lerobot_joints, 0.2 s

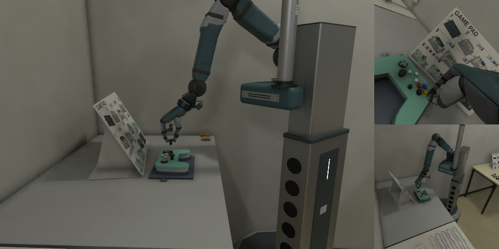R joints -65 44 123 -24 0, 258 455 874, 1 0 -100, 42 91 1, 5, tips 16 32 124, 15 61 125, 6 44 63. Torso joints 717. Base. Camera -640 974 1178, 81 -54 -23, -56 -83 -1
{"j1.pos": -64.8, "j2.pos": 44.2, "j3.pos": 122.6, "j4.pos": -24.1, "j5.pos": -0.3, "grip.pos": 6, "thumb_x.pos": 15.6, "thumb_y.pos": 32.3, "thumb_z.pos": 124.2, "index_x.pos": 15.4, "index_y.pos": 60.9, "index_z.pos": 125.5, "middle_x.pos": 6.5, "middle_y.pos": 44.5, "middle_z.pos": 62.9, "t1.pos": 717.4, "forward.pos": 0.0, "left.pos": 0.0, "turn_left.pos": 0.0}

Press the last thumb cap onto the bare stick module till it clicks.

{"j1.pos": -69.4, "j2.pos": 45.2, "j3.pos": 121.8, "j4.pos": -23.9, "j5.pos": 0.1, "grip.pos": 0, "thumb_x.pos": 17.3, "thumb_y.pos": 49.2, "thumb_z.pos": 119.0, "index_x.pos": 18.1, "index_y.pos": 44.0, "index_z.pos": 119.5, "middle_x.pos": 6.4, "middle_y.pos": 44.5, "middle_z.pos": 62.7, "t1.pos": 717.4, "forward.pos": -0.1, "left.pos": 0.0, "turn_left.pos": 0.0}
